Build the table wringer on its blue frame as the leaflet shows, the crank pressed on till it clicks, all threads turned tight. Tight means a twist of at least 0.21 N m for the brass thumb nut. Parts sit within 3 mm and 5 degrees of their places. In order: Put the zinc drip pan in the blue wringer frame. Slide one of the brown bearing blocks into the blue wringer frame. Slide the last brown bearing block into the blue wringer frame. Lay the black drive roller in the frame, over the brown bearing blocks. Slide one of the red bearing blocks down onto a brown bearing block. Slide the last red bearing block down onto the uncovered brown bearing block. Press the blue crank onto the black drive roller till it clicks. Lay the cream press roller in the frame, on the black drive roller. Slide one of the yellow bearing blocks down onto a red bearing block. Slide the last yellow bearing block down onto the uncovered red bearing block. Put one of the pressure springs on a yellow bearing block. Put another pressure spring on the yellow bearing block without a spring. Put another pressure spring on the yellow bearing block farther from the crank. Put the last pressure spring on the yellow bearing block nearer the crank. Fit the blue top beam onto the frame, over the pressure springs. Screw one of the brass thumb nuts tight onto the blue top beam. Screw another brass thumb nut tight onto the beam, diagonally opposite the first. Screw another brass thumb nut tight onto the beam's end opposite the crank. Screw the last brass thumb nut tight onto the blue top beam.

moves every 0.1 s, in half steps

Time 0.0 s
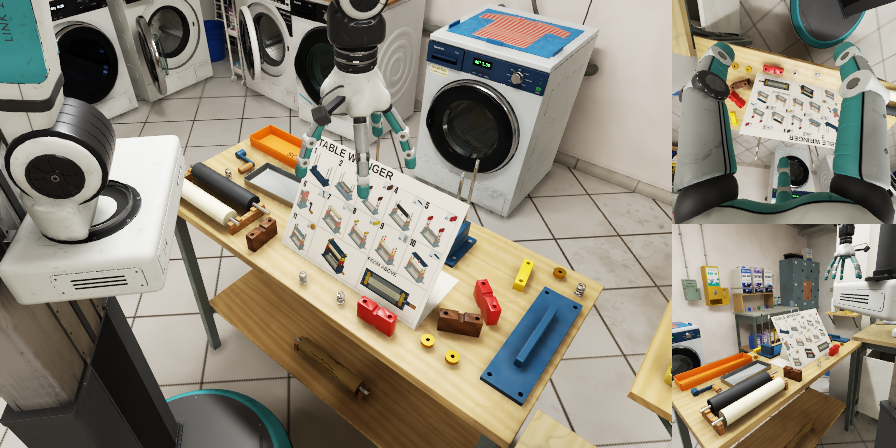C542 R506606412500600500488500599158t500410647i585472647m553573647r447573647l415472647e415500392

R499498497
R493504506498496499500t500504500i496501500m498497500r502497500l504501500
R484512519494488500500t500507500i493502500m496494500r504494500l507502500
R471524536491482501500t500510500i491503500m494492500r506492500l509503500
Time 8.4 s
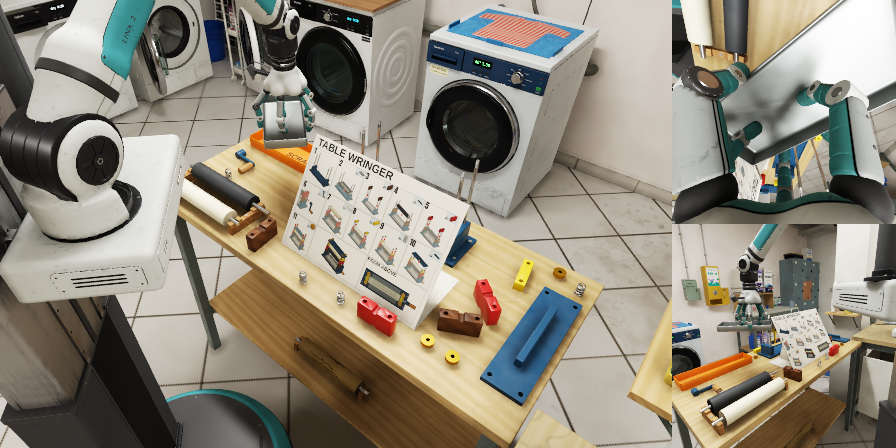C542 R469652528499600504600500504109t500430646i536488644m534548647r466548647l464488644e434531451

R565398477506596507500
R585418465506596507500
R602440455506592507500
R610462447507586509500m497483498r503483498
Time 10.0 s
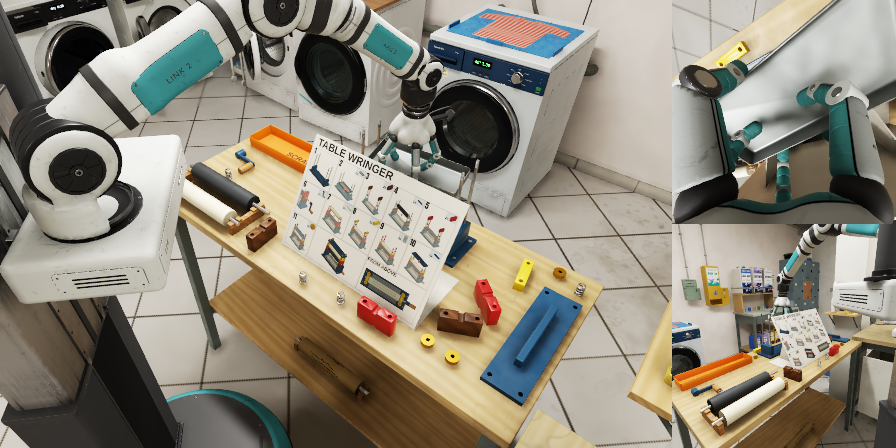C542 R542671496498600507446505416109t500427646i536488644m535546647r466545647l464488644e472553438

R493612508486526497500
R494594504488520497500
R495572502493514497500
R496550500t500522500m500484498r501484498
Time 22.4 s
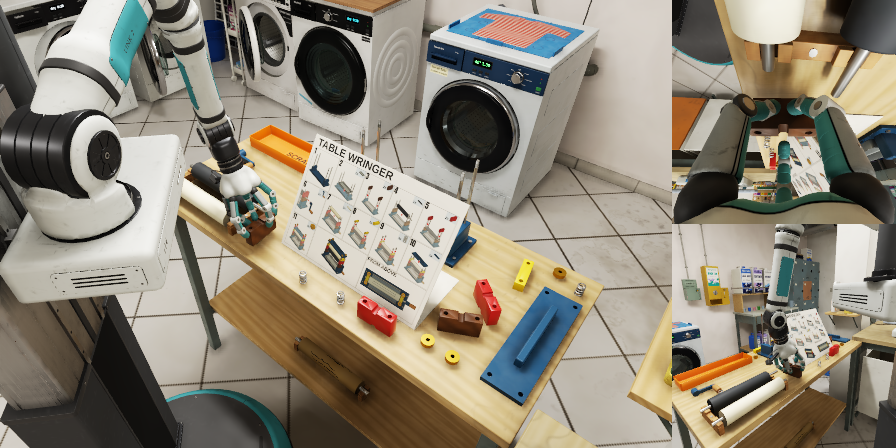C542 R446703484528594479596471502065t500479647i519494647m532541649r471540646l450482649e422545465

R488388497496508494500
R484376498493512491500
R485370500492516488500
R494368504492518488500
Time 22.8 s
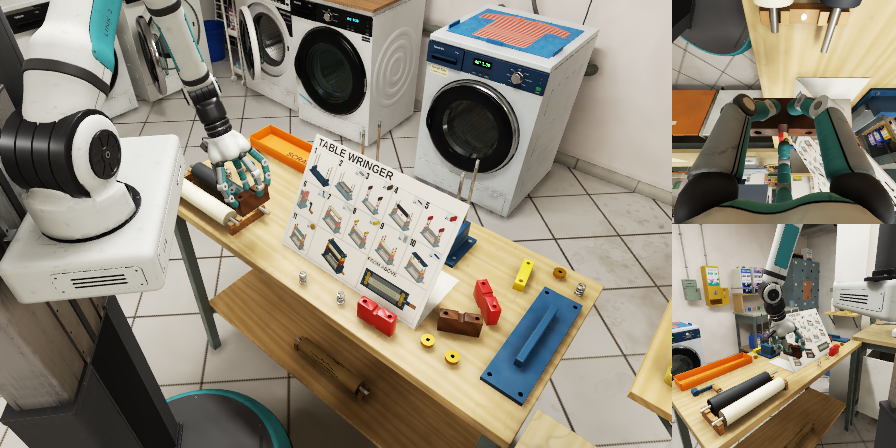C542 R444678484531591474594467496065t500479647i519494647m532541649r471540646l450482650e416527453

R518372514494516489500
R543382526496512490500
R570400535497510492500
R590416543499508493500
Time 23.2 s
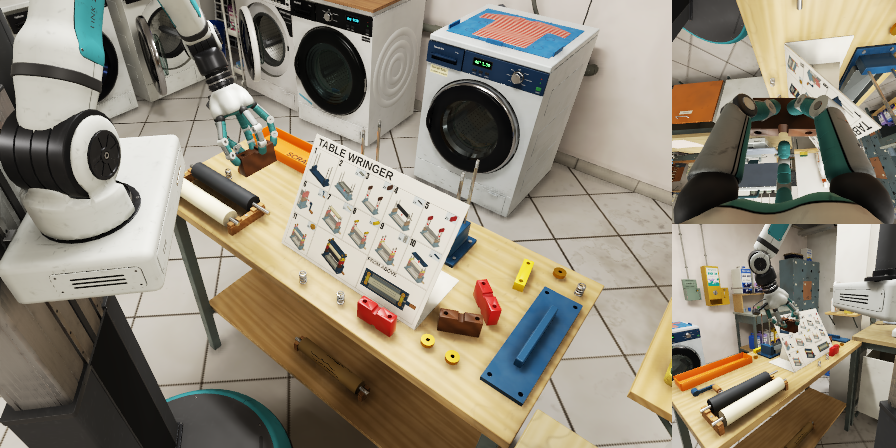C542 R449651488535588468591459488065t500479647i519494647m532541649r471540646l450482650e417518443

R605436549499506493500
R611450551500502494500
R615462551503500497500
R615466551
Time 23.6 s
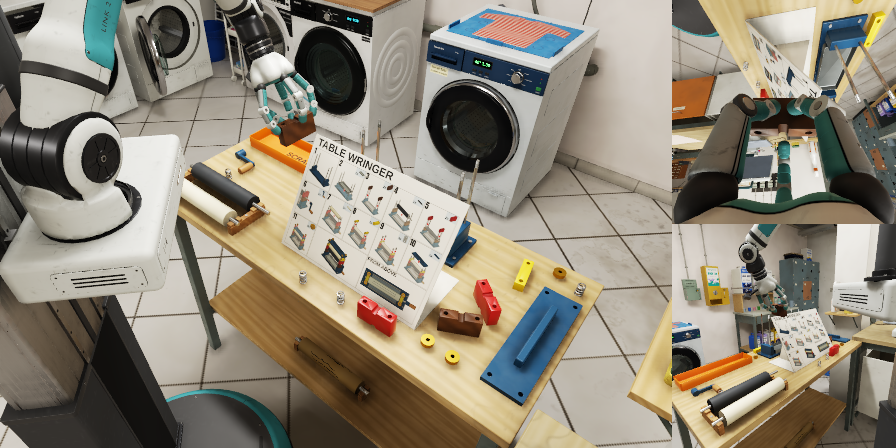C542 R476637501537587467589456484065t500479647i519494647m532541649r471540646l450482650e426521444

R617472552504498500500
R617478552504496502500
R613486550504492506500
R605498549504488510500
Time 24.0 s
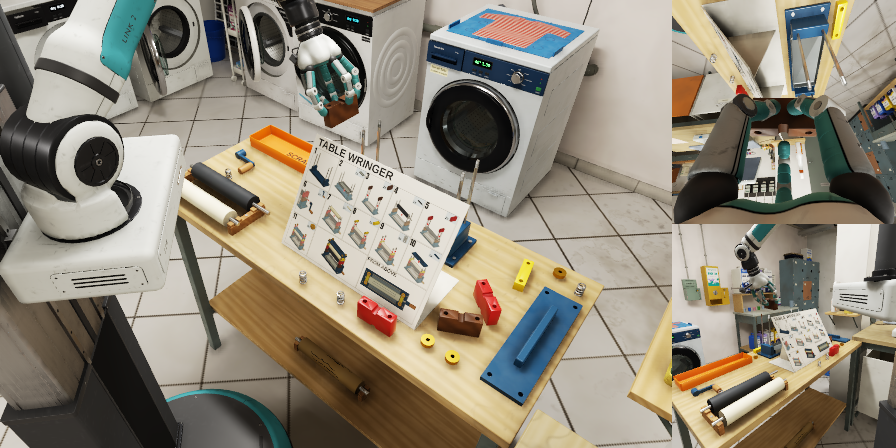C542 R498633511535588469590459485065t500479647i519494647m532541649r471540646l450482650e437531450

R590514543505486515500
R572528536507484516500
R543532522504488510500
R520528508502494505500
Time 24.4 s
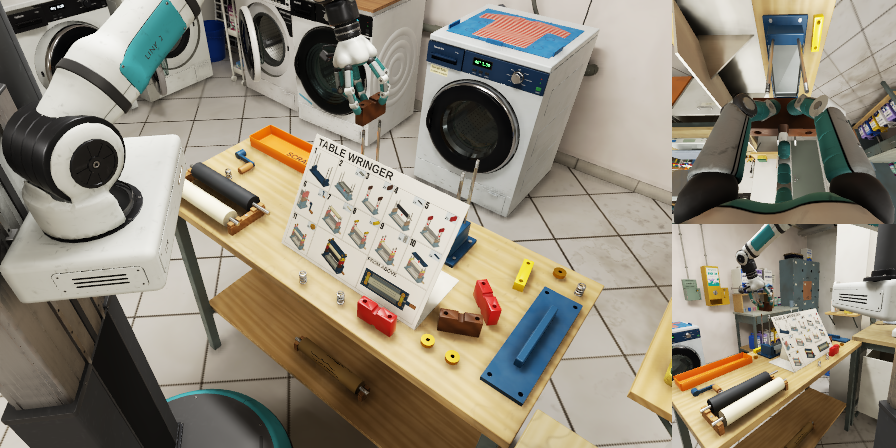C542 R517637521528593475595469493065t500479647i519494647m532541649r471540646l450482650e448545455

R504514502
hold
hold
hold
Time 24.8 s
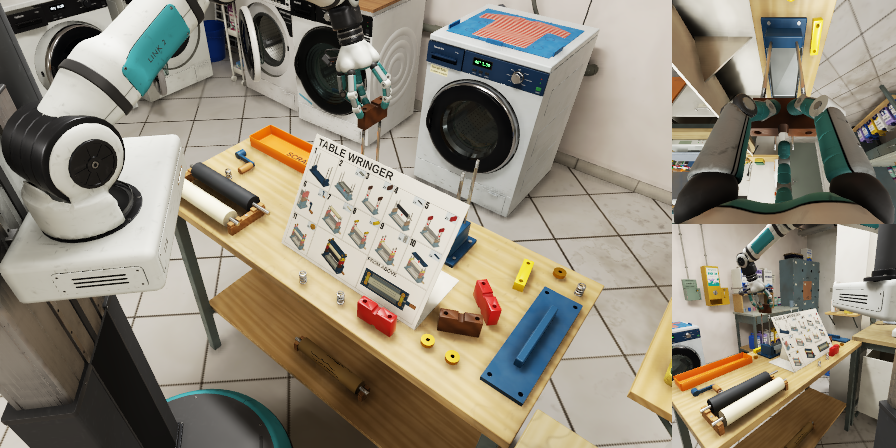C542 R519641521527593476595471494065t500479647i519494647m532541649r471540646l450482650e449547455

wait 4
R496496498
hold
R497498497
hold
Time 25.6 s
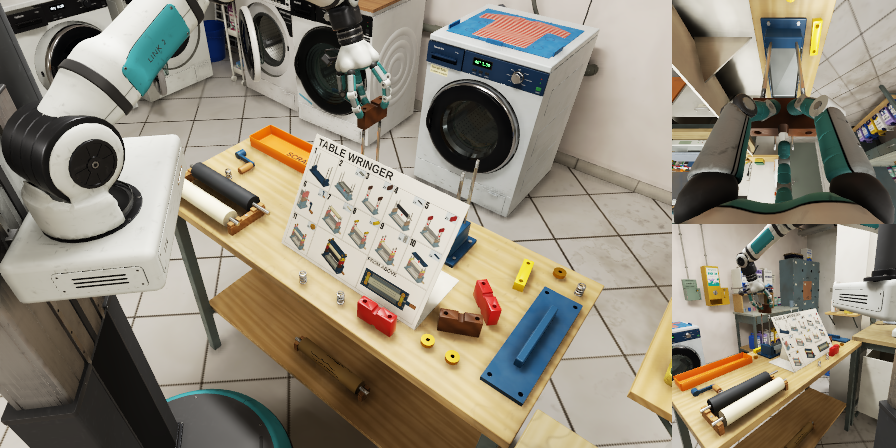C542 R518641522527593476595471494065t500479647i519494647m532541649r471540646l450482650e449547455

R497498497
R496500498500498500500
R494504498
R496504498
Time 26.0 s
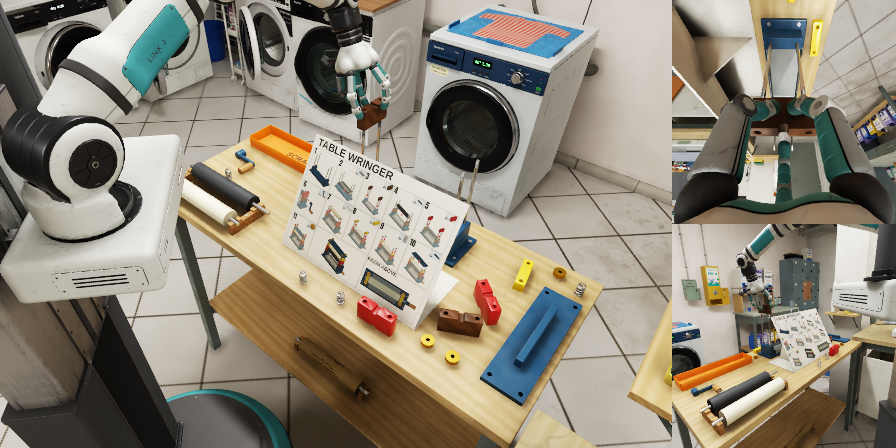C542 R518641522527593476596471495065t500479647i519494647m532541649r471540646l450482650e449547456

R497504497
R497506497
R497510497
R499510497
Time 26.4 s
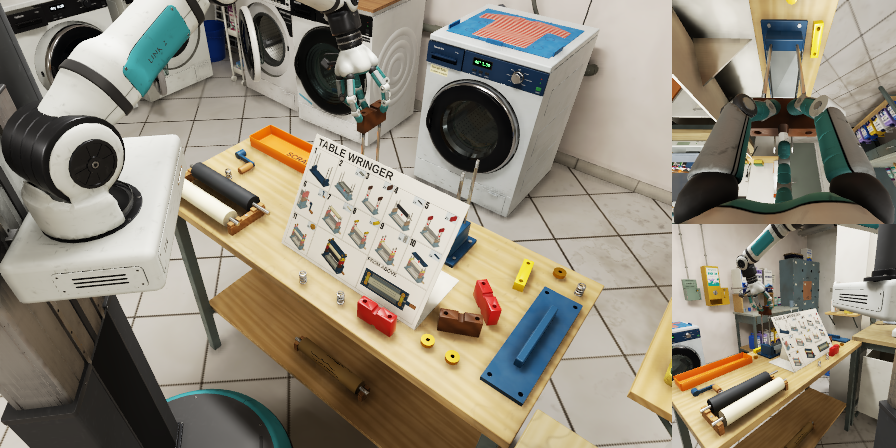C542 R518644522527593476596471495065t500479647i519494647m532541649r471540646l450482650e449548456

R499506497
hold
hold
hold
R496502498
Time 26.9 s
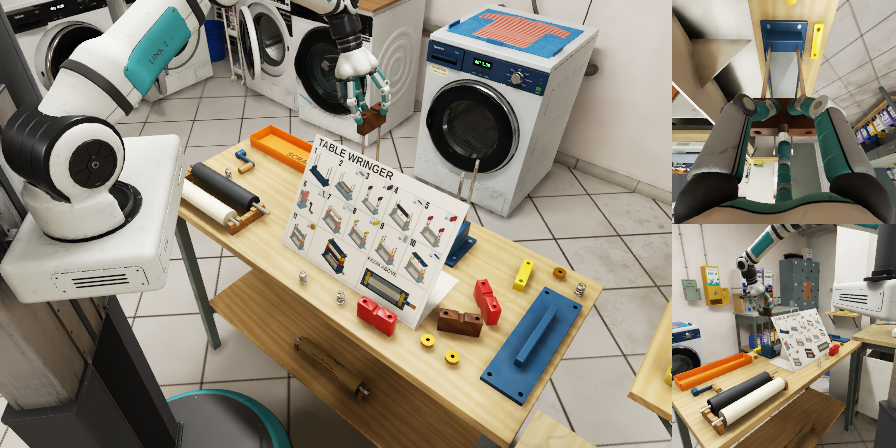C542 R518645522527593476596471495065t500479647i519494647m532541649r471540646l450482650e449548456

R498510499
R498522499
R499536497
R496558498
